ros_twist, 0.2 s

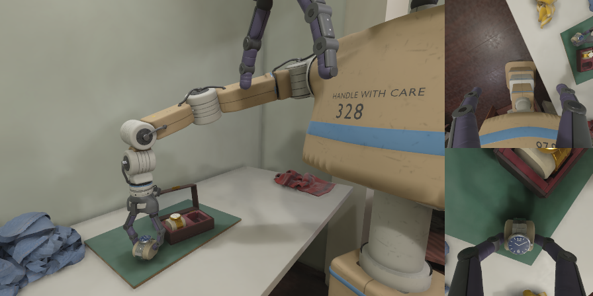R 474 -376 52, 0 0 -100, -74 67 0, 44, tips 0 -30 146, 0 30 146. L 346 16 466, 0 0 -100, 0 -100 0, 126, tips 0 75 146, 0 -74 147. Base. Camera 532 256 428, -42 -89 -18, -90 43 0

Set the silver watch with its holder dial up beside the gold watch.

right_twist: {linear: {x: -0.032, y: -0.004, z: 0.084}, angular: {x: 0.00, y: 0.00, z: 0.07}}
right_gripper: {position: 0.029}
right_thumb: {thumb_x: 0.000, thumb_y: 0.012, thumb_z: -0.004}
right_index: {index_x: 0.000, index_y: -0.009, index_z: -0.006}
left_twist: {linear: {x: 0.000, y: 0.000, z: 0.000}, angular: {x: 0.00, y: 0.00, z: 0.00}}
left_gripper: {position: 0.126}
left_thumb: {thumb_x: 0.000, thumb_y: 0.000, thumb_z: 0.000}
left_index: {index_x: 0.000, index_y: 0.000, index_z: 0.000}
cmd_vel: {linear: {x: 0.000, y: 0.000}, angular: {z: 0.00}}
